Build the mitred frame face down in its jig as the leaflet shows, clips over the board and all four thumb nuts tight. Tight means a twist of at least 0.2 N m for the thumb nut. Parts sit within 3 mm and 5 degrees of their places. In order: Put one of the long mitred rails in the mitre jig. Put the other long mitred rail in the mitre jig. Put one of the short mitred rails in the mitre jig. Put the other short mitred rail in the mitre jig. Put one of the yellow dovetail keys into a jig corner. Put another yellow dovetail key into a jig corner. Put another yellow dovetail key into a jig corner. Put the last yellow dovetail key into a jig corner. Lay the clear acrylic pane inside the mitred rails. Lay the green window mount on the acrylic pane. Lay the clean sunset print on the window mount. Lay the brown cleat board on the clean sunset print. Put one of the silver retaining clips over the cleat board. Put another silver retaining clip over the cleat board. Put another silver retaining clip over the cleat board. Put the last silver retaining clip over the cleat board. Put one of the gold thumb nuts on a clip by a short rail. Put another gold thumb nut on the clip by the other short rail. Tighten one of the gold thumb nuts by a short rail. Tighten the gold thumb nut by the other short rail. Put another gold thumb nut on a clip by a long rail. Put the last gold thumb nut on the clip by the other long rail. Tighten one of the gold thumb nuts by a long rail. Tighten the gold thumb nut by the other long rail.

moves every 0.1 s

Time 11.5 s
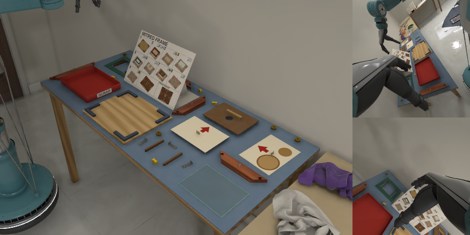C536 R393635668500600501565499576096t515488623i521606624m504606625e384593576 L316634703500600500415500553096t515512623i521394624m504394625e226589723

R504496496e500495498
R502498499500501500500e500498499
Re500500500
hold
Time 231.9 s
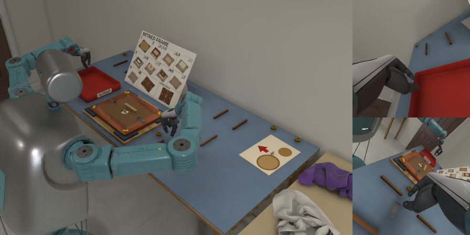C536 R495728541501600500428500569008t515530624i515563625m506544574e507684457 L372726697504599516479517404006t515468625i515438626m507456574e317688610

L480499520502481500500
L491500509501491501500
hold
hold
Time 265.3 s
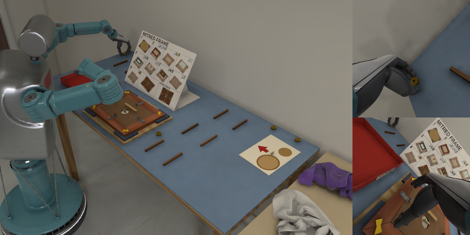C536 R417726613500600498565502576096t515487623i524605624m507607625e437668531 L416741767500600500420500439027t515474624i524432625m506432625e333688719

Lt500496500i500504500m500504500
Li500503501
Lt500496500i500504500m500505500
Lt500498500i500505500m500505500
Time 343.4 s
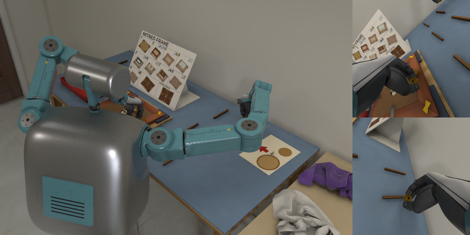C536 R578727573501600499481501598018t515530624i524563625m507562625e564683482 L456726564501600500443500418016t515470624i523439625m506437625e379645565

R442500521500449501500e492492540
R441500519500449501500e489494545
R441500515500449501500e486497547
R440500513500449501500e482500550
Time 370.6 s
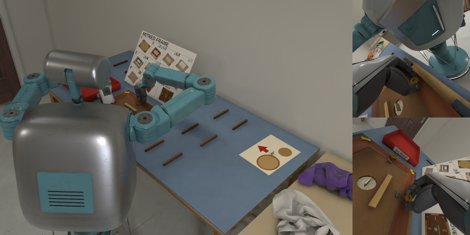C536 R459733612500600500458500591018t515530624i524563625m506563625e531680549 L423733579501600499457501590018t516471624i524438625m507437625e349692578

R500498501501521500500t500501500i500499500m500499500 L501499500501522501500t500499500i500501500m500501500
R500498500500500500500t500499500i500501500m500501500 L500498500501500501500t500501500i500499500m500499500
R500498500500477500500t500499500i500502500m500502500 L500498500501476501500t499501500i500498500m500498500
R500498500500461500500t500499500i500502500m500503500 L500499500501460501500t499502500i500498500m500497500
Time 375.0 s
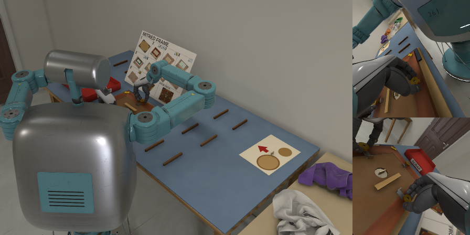C536 R460732612501600500413501550024t515528624i524567625m507566625e531685549 L423732579499600500413499549024t517473624i524434625m507434626e337688576

R500500500500453500500t500499500 L500500500500454499500e470475490
R500501500500453500500m500501500 L500500500500454499500m500499500e477465489
R499501500501455500500 L500500500499456499500t499500500i500499500
R500500500501458500500 L500499499499458500500
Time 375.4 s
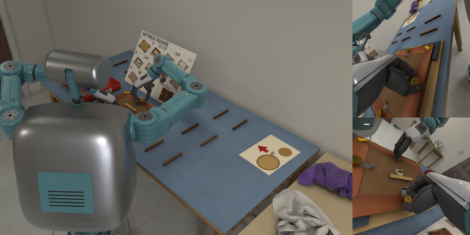C536 R460732612500600501401500487025t515527624i524567625m507567625e522691558 L423732579500600500401500487025t516474624i524433625m507433626e328676572

R500501500500458500500 L499500498500458500500t499500500e503488498
R500501500500455499500e458494525 L500500499500455500500e509512506
R499501500500452499500t500503500i500497500m500498500 L500500501500452499500t499497500i500503500m500504500e519516509
R500501500501452499500t500505500i500495500m500496500 L501500502501451500500t499495500i500505500m500506500
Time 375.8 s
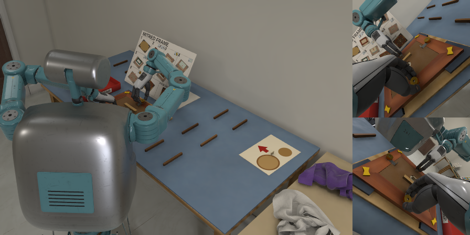C536 R459732612499600500429499430023t515528625i524565625m507566625e505690568 L423732579500600499429499430023t515472624i524434625m507435626e332676573

R500502500501453499500t500503500i500495500m500496500e452491517 L501501501501452500500t500495500m500506500
R500502500501464498500t500500499i500496500m500496500 L501502501501464500500t500499500i499500500m500501500
R499501501501482498500t500504499i500499500m499500500 L500501501500482500500t502494498i499501499m500502498
Rt500509498i499498499m500499499 Lt502490497i499502499m499504498
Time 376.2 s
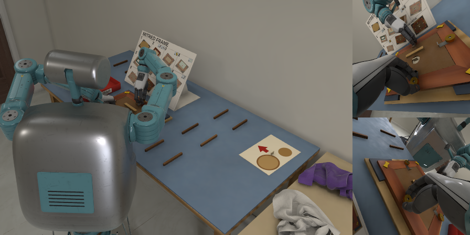C536 R459732612499600500463500407020t516528624i524563626m506563625e491687573 L423732579500600500463500407020t515472624i523437625m507437625e343675576

Rt500510498i499497499 L500500500i500503499
Rt500506499i499498499 Lt501493499i500502500m500503499
R500500500500505499500t501506499i499496499 L500500500500505501500t501491498m500504498
R500500500500525500500t501507498e525499493 L500500500500524500500t501493498
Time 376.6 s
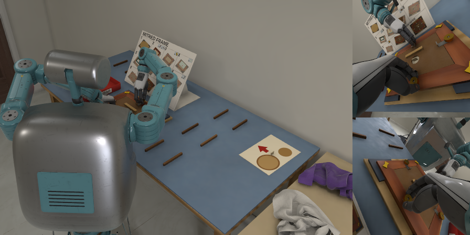C536 R459732613500600501457501410019t515529625i524563626m507563624e491687573 L423733578499600500457499410018t515471624i524437625m506437625e343675576

R500501500500544500500 L500500500500544500500
R501500500500552500500t501508498 L500500500500552500500m500503499e461506491
R501500500500551501500t502509498i499495498m499497499 L500500500500551499500t499491498i499503499m500504499e471500491
R501500500500548501500t503510498i499494498 L500500500499548499500t499490498i499504499
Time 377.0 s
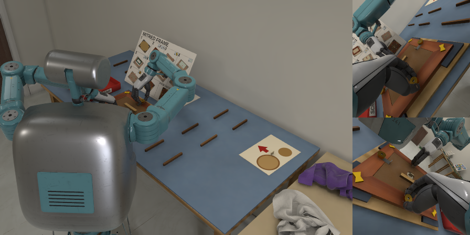C536 R460733612501600501409502459018t514530624i523563625m506563624e510688565 L423733578499600500409499459018t516470624i524437625m506437625e329677573

R500500500500546501500e541497473 L500500501499546499500
R500499500500546501500 L501499501500545499500e502524504
R501500500500548501500 L501500501500547499500e512539508
R501500500500550501500 L501500501499550499500
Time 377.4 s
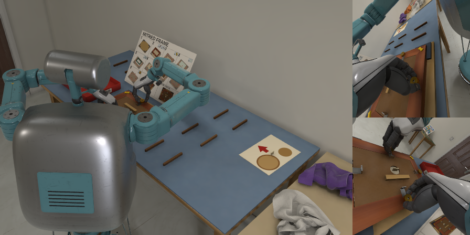C536 R460733612502600500403502525018t515530624i524563625m506563624e525686555 L423733579500600500403500524018t517470624i523437625m506437625e329686574

R500500500501548501500 L500500500499549499500
R500500500501545501500 L501500500500546500500
R500500500501544501500 L501500500500545500500t497491497
R500500500500544501500 L501500500500544500500e540498505
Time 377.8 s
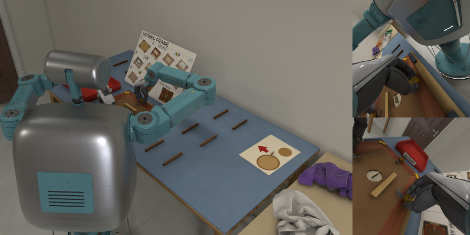C536 R460733612501600500438501579018t515530624i524563625m506563624e531681548 L423733579501600500438501579018t516470624i523437625m506437625e343693577

R500500500500543501500t502508498i499495499e496504505 L501500500500543500500t497492498i500503499
R500499500501530501500t501503499i500498499m500499499 L501499500500530501500t499497499i500501499m500502499
R500499501t500499500i500501500m500501500 L501498500500512501500t501500500i500499500m500499500
R499498500500488500500t500499500 L501498499500488501500t501501500
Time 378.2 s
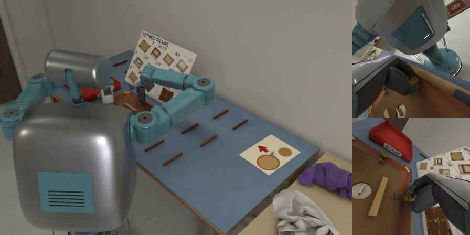C536 R459732612500600500466500594020t514528624i524564625m506563624e530682550 L423732579501600499466501594020t517471624i524436625m506436626e354692578

R500498500499467500500t500499500i500502500m500502500 L500498499500467501500t500502500i500498500m500498500e469497499
R501498500499456500500t500498500i500502500m500503500 L500498500500456501500t500502500i500498500m500498500
R500499500500454500500 L499499500500454500500t500502500i500497500m500497500
R500499501501454500500i500501500 L500500500500454500500t500501500
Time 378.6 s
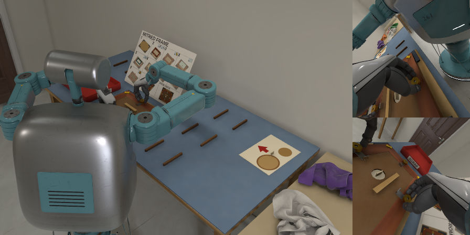C536 R460732612501600500419501558025t514527624i524566625m506566624e531684549 L423732579500600500418500558025t517474624i524433625m506433626e340691577

R500500501500453500500e486520516 L499500500500453500500t499500500e465483490
R500501500500451500500m500500501 L500500500500452500500e472470490
R499501499500452500500t501500500 L500500499500453500500
R499500500500455500500m501501501 L500500499500456500500t499500500
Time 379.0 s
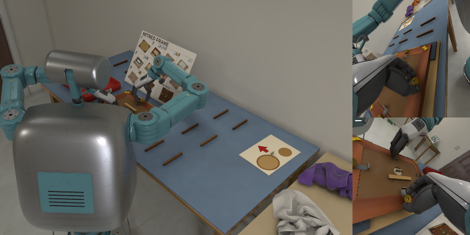C536 R459732612500600500400500494025t515526624i524567625m506567625e523691557 L423732579499600500400499494026t516474624i524433625m506433626e328680573

R500500500500457500500 L499500499500457500500e497488497
R500501500500454499500e460494525 L500500499500454500500e505511503
R500501500501451499500t500501500i500499500m500499500 L500500500500450499500t499498500i500501500m500502500
R500501500501450499500t500505500i500495500m500495500 L501501502500449499500t500495500i500505500m500506500
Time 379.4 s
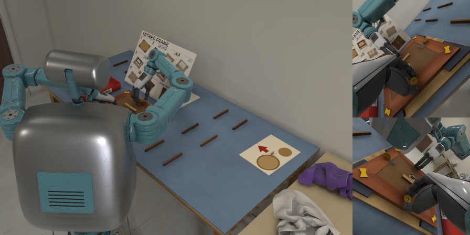C536 R459732612499600500425499434025t515527624i524567625m507567625e507690567 L423732579500600499425499434024t515473624i524433625m506434626e331680574

R501502500501450499500e449491519 L501501501501450500500t500495500
R500502500500459498500t500501500i500497500m500497500 L500501500501459500500t500498500i500505500m500505500
R499501500500478498500t500504499i500500499m500500499e476491506 L500501500501477500500t501496499i500500499m500501499
R500501500501493498500t500509498i499498499m500499499 Lt502492498i499501499m500503498
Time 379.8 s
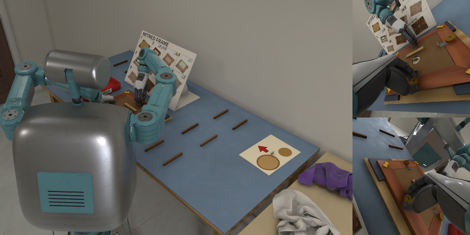C536 R459733612499600500462499407021t516528625i524563625m507563625e491687573 L423732579501600500463500407020t514472625i524437625m506437626e343678576

Rt500510497m500498498 Lt502491498
Rt500508498m500498499
R500500500500502499500t501508498i500496499 L500500501500502501500t502491497i500502499m500504498
R500499500500520499500t501509497m500497499 L500501501500520501500t502490497i500503499
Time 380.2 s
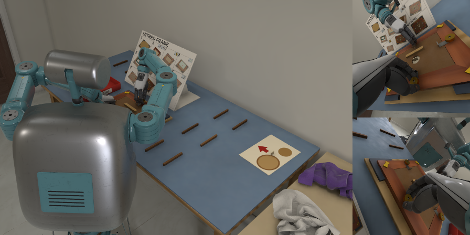C536 R459733612500600500459500409019t515529624i524563625m507563624e491687573 L423733579499600500459500409019t515471624i523437625m507437625e343678577

R501499500500541500500 L500501501499541500500t501489497m499505498
R501499500500552500500t501511498i499495499m499496499e554503480 L500500500499552499500
R501499500500552500500 L500500500500552499500m500504499e468505491
R501499500500550501500t502510498 L501500500500550499500
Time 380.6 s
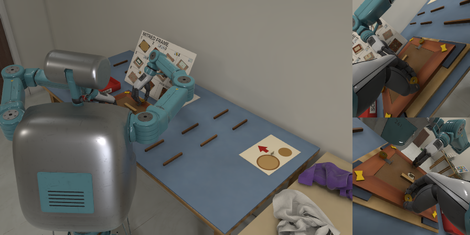C536 R459733612501600501410502456018t514530625i524563625m506562625e510688566 L423733579499600500410499456018t516471624i524437625m506438625e329681574

R501499500500547501500 L501500500500547499500
R500499500500546501500e537495473 L501500500500546499500e501510501
R500499500500547501500 L501500500500546499500
R501499500501548501500 L501500500499547499500e519517507
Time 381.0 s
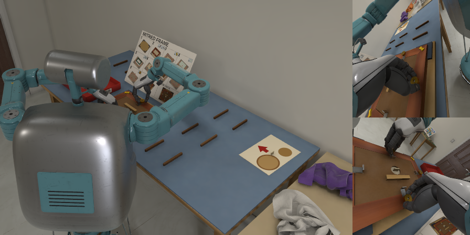C536 R460733612501600500402501522018t515530624i524563625m506562625e525687555 L423733579500600500402500521018t516471624i524437625m506438625e329685574

R500499500501546501500 L501500499499547500500
R500499500500545501500 L501500499500546500500
R500500500500544501500 L500500499500545500500t499490497
R500499500500544501500 L500500499500544500500e539504506
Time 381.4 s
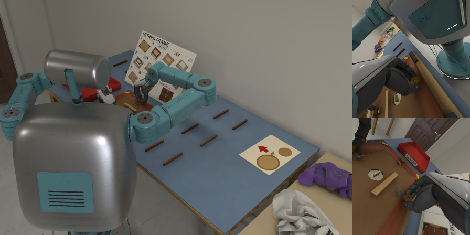C536 R460733612501600500435500576018t515530624i524563625m506562625e531681548 L423733579501600500435501576018t516470624i524436625m506438625e341691577

R500499500500543500500e497501504 L500500499500544500500
R500499500500534500500t501505499i499497499m500498499 L500499499500535501500t499495499i500502500m500502499
R500498501501519501500t500499500i500499500m500499500 L500499499500518501500t501500500i500501500m500501500
R500498500500496500500i500501500m500501500 L500498499500495501500t500501500i500499500m500499500
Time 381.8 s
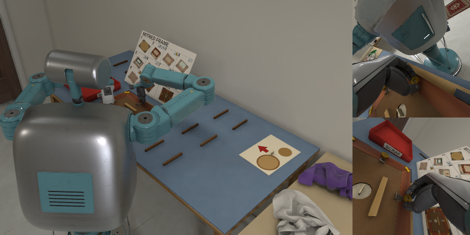C536 R460732612500600500468500595020t514528625i524563626m506562625e530681550 L423732579501600499467501594019t516471624i524436625m506438625e354692578

R500498500500472500500t500499500i500502500m500502500 L500498499500473501500t500502500i500498500m500498500e473498498
R500498500500458500500t500498500i500503500m500503500 L499498500500459501500m500497500
R500498500500455500500m500503500 L499499500500454501500t501501500i500499500m500498500
R500500500500455500500i500502500m500502500 L499500500500453500500e460491493
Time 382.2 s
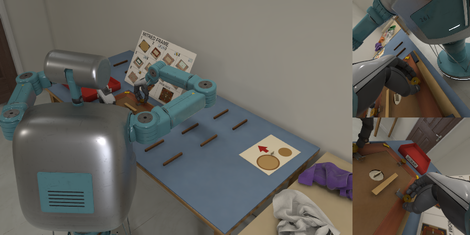C536 R460732612501600500422501562025t514526625i524566626m506566625e531684549 L423732579499600500421500562023t516473624i524434625m507435625e341690577

R500500501500454500500e488521514 L500500500500454500500m500499500
R500500500500453500500t501500500m500501501 L500500500500453500500m500498500
R499501499500453500500 L500500500500454499500t499500500i500499500m500498500e478469490
R499501500500454500500m501501500 L499500500500456499500
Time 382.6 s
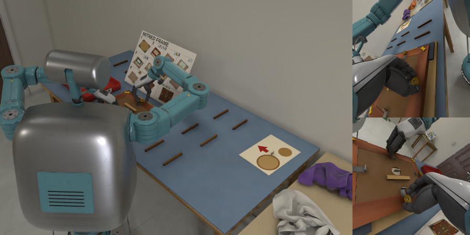C536 R459732612500600500400500501026t515526625i524568626m506567626e524691556 L423732579500600500400500500025t516474624i524434625m507433625e329681573

R500500500500456500500 L499499499500457500500e496478495
R500500500501456500500e463496525 L500500499500456500500e503502501
R500500500501453499500 L501500500500452500500e513514507
R500501500501450498500t500505500i500494500m500496500 L501500501500449499500t500495500i500503500m500504500
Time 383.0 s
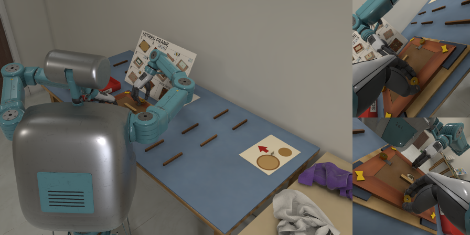C536 R459732612499600500420499439026t515526625i524567626m507567625e509690566 L423732578499600499420499440025t515473624i524433625m507433625e330679573

R500503500500450498500t500506500 L501501501501450500500i500504500m500505500
R500503500500454499500t500506500i500494500m500495501e453488515 L500501501501454500500t500495500i500504500m500505500
R500501500501470499500t500502499i500499499m499500500 L500501501501469500500t500499500i500502500m500501500
R500500501501487498500t500507498i499498499m500499499 Lt502495499m500501499
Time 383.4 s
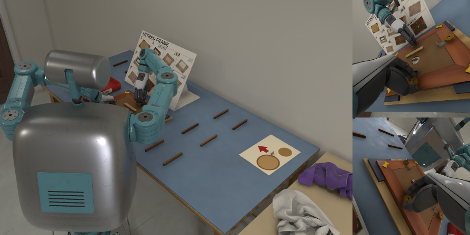C536 R459732612498600500462499407020t516528625i524563626m506563626e492687572 L423732579500600500462500407020t514472625i524437625m507437626e342678576

Rt500511496i499496498m500498498 L501501500500497501500t503490497i499502499m500502498
Rt499512497i499495499m500497499 Lt503487497i499503499m500504498
Rm500497499
R500500500501511499500 L500500501500510500500t503489497
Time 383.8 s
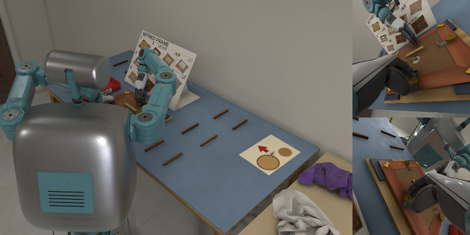C536 R459732612500600500462500407019t517529624i524562625m506563625e491687573 L423733578500600500462500408018t514470624i523437625m507437625e344678577

R500500500501532499500e533501491 L501500500499531500500
R500500500500548499500 L501500500499548500500
R500500501500552500500 L501500500500553499500e464505490
R500500501500550501500 L501500500500550499500
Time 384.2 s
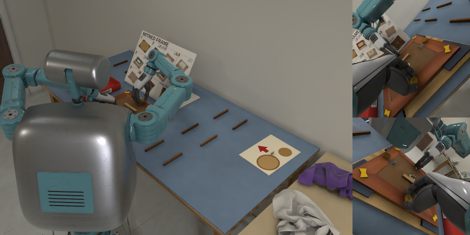C536 R459733612501600500414501449018t515529624i524562625m507563625e507688567 L423733579499600500414499449018t515470624i523436625m507438624e331680574

R500500500500547501500e544498474 L501499500500547499500
R500500500500545501500 L501500500499545499500
R500500501500544501500 L501500500499544499500e505510503
R501500501500544501500 L501500499500545500500
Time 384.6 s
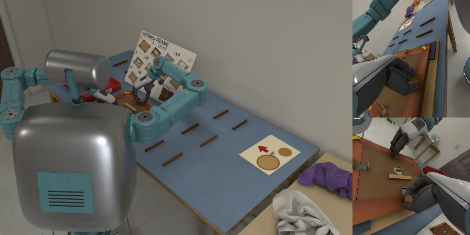C536 R459733612501600500401501511018t515530624i524562625m507564625e523687556 L423733579500600500401500511018t516470624i523436625m507438624e328683573

R501500501500545501500t502510497m499496498 L501500499500545500500t500490498m500502500
R500500501500545500500e517484481 L501500499499545500500
R500500501500544500500 L500500499499545500500
R501500501500544501500 L500500499499545500500t499490497
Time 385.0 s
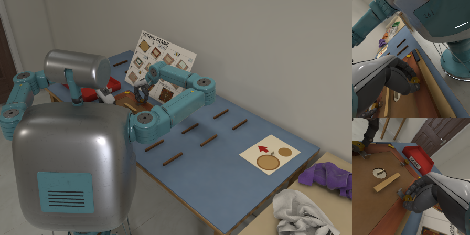C536 R459733612501600500427501568018t515530624i524562625m506563624e530681549 L423733579501600500426501568018t516470625i524436625m507438625e338690576

R501500500500544501500e501494498 L500500499500544500500e542502507
R501500500500543500500t501508498e496506506 L500500499500543501500t499492498
R501499501501530500500t500503499i500498499m500498499 L500499499500530501500t499497499i500502499m500501499
R501498501t500499500i500500499m500499500 L500498499t500501500i500499500m500499500
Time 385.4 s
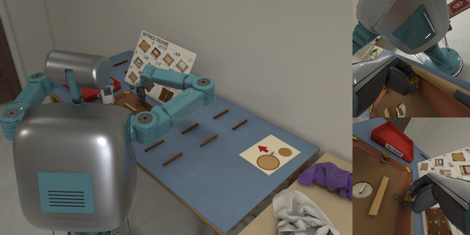C536 R459733612500600500468500595019t516529624i524562625m506564624e530682550 L423733579501600499467501594019t516471624i524435625m507437625e353691578

R500498501500488500500t500499500i500501500m500501500 L500498499500488501500t500501500
R500498500499467500500t500499500i500502500m500502500 L500498499500468502500t500502500i500498500m500498500
R500498500500456500500t500498500i500502500m500503500 L499499500500456501500t500502500i500497500m500497500e459495496
R500498501500454500500 L499499500500454500500t501502500i500498500
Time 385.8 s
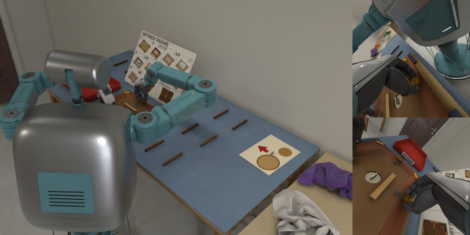C536 R460732612501600500429501571024t516527624i524565625m506566625e531683549 L423732579500600500429500570025t516474625i524433625m507435625e344690578

R500499501500454501500m500501500e493516509 L499499499500454500500
R500500500500453501500m500499500 L500500499500454500500m500498500
R500501500500453500500i500502500m500499500 L500500500500453500500t499500500e473472490
R499500500501454500500m500500501 L500500500500454500500
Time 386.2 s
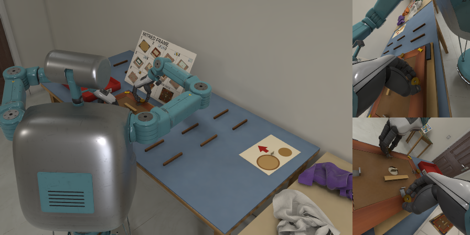C536 R460732612501600500401501512025t516526624i524566625m506566625e526689554 L423732579499600500401499511027t516475625i524433625m507433625e330683574

R499500500501455500500t499500500 L499500500500456500500t499499500
R500500500500457500500m500501500 L500500499499458499500e499484496
R500500500500456499500 L500500499499456499500e504506502
R500501500500453499500 L500500500500452500500e515512507
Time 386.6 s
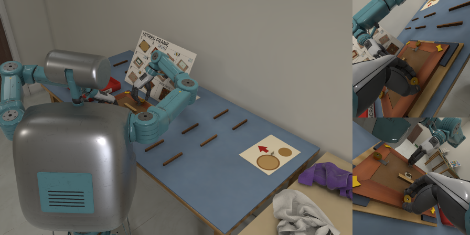C536 R459732612499600500413500451026t515526624i524567625m506567625e513691564 L423732578500600499413499451026t515474625i524433625m507432625e329676572

R500502500501451499500t500505500i500495500m501496500 L500500501501450500500t500494500i500505500m500505500
R500503500501451499500 L501501501501450500500
R500503501501456498500t500502500i500495500m500496500e456488514 L501502501501456500500t500494500i500505500m500505500
R500501501500474498500t500502500i499500500m499500500 L500501501501474500500t500497499i500500499m500501500
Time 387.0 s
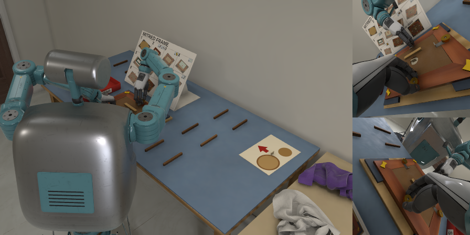C536 R459733612499600500460500408020t516528625i524563625m506563625e493688572 L423732578501600500459500409020t514472625i524437625m507436626e341677576

Rt500506498i499499499m500499499 L500501500500490501500t501493498i500501500m499502499
Rt500510497i499497499m500498499 L500501500500498501500t502489497i499502499m499504498
R500500500501500499500t500508498i500498499 Lt502489497i499504499
Ri500497499m500497499
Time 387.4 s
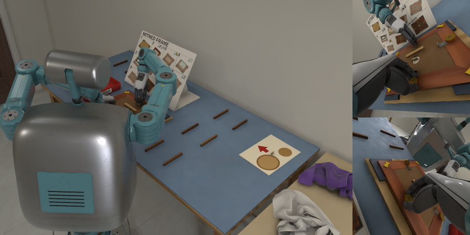C536 R459733612500600500463500407019t516529624i524563625m506563625e491687573 L423732578500600500463500407018t515470624i523437625m506436625e344676576

Rt499507498 L500500501t502489497
R500500500 L500500501500501500500
R500500500500516500500 L500500501499516500500
R500500500500538500500e538502489 L500500501499538500500m500504498e466505494
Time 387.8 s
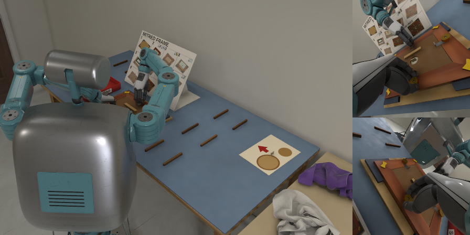C536 R459733612500600501449501414019t515529624i524562625m507563625e493687572 L423733578500600499449499414018t516470624i523437625m506436625e342677576

R500500500500550500500 L500500501500550500500
R500499500500550501500 L500500501500550499500e467504491
R500499500500547501500t501509498m500496499 L500500501500548499500
R500499500500545501500t501507499m500497499e541498475 L500500501500546499500
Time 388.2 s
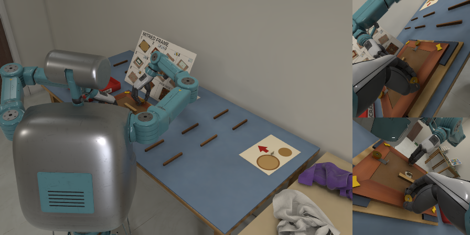C536 R459733612501600501405501467019t515529624i524562625m507564625e513688564 L423733578499600500406499467018t517470624i523437625m506437625e328679573

R500500501500544501500t501508499m499496499 L501500501500545499500
R500500501500544501500t501509498i499497500 L501500501499545499500e507513504
R500500501500545501500t501510497m499495498 L501500501499546499500t498490497
R500499501500545501500m500495498 L501499501499546499500
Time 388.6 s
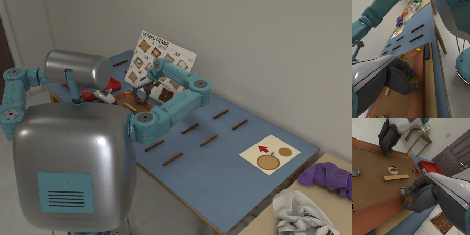C536 R459733612501600500405501530018t515530624i524562625m506564625e526686554 L423733579499600500405499530018t517469624i524437625m506437624e330684574

R500500500500545501500t501511497i500495499m500494498e516485482 L501500500500545499500e529517509
R500500500500544501500 L501500500500545499500
R500500500500544501500 L501499500500544499500
R500500500500544501500e499496500 L501499500499544499500t497491497e541503505
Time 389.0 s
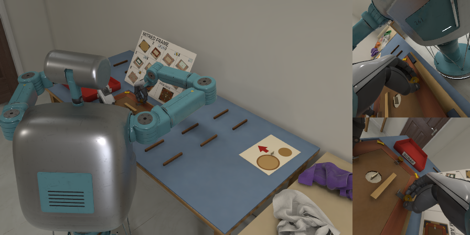C536 R459733612501600500441500581018t514530624i524562625m506564625e531680548 L423733579500600500440500580018t517469624i524437625m506436625e343691578

R500500500500541501500t501508498i499497499m500495498e494506507 L501499500500542500500t498493498m500503499
R501499501500527501500t501503500i500499500m500498500 L501499500500527500500t499498500i500501500m500501500
R501498501500508500500t500499500i500501500m500501500 L501498500500508500500t501501500i500499500m500499500
R500498500500483499500t500499500i500501500 L501498500500484500500
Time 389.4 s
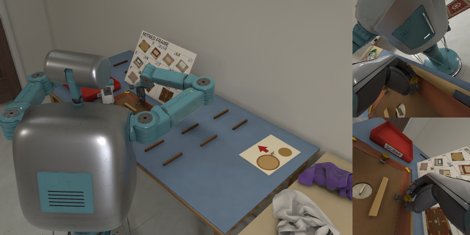C536 R459732612500600500464500593020t514529625i525563626m506565626e530681550 L423732579500600500464500593020t517471624i524436625m506435625e354690578

R500498500500464499500t500498500i500502500m500502500 L501498500500465500500t500502500i500498500m500498500
R500499500500455500500t500498500i500503500m500503500 L500498500500455500500e458495496
R500500501500454501500m500502500 L500499499500454500500m500499500
R500499501500455501500e492519510 L500499499500454500500
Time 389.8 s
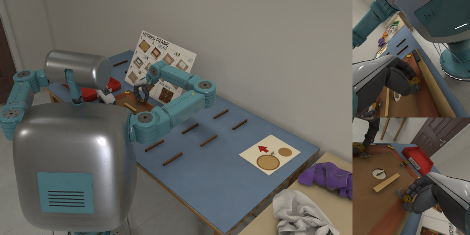C536 R459732612500600500417500555025t514527624i525566626m506567626e531684549 L423732579499600500416499555024t516473625i524434625m506434625e339688577

R500500500500454500500i500502500 L500500500500454499500
R500501499500453500500i499502500 L500500500500453499500e473469489
R500501500500454500500t501500500i499501500 L500500500499455499500
R500500500501457500500 L500499499499458500500
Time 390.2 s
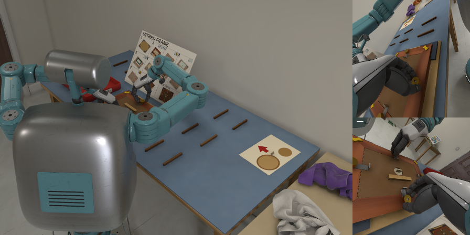C536 R459732612500600500400500493026t515527624i524567626m506567626e523691557 L423732579500600500400500493024t516473625i524434625m506434625e328677573

R500500500501458499500 L500500499499459500500t501500500e502480496
R500500500500456499500e461495525 L500501499500456500500e506501502
R499500500500453499500t500501500i500499500m500499500 L500500500500452500500t499499500e515514508
R499501501501451499500t500505500i500494500m500495500 L500500501501450499500t498494500i500505500m501504501
